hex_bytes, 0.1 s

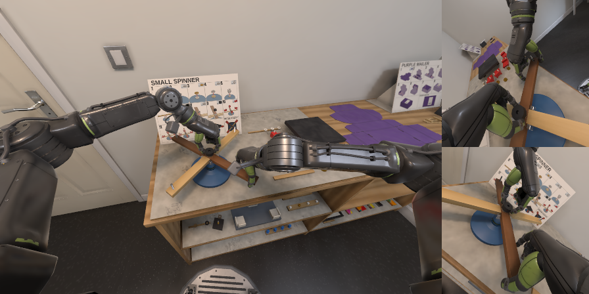R 80 413 303, 0 100 1, -33 -1 94, 50, tips 15 2 125, 15 91 126, 6 44 74, -10 40 66, -21 39 60. L -42 384 386, 0 100 -1, -100 0 -10, 15, tips 16 -26 124, 16 -67 126, 7 -45 63, -10 -43 56, -22 -41 51. Base. Head 3 44. Camera 513, 0 69 72, 100 0 0

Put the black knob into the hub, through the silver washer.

8008008008008008007AE8008008008008008008008008008008008008008008007F97FB8017FC7FFA3CFEE800800800800800800800800800800800800800800800800800800800800
